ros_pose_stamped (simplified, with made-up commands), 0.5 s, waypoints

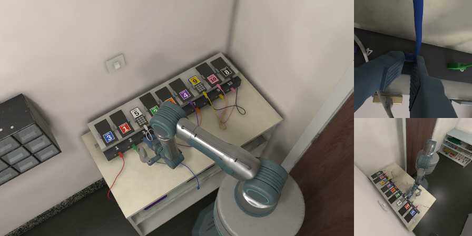R 599 202 846, 85 15 -50, -10 99 11, 14. Base. Camera -119 429 2403, 41 -24 -88, -55 -83 -3
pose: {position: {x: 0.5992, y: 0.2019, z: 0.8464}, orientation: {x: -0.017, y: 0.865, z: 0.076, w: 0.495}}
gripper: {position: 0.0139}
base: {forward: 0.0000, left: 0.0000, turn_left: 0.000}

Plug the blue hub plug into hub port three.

pose: {position: {x: 0.6103, y: 0.2022, z: 0.8485}, orientation: {x: -0.015, y: 0.854, z: 0.084, w: 0.513}}
gripper: {position: 0.0000}
base: {forward: 0.0001, left: 0.0000, turn_left: 0.000}
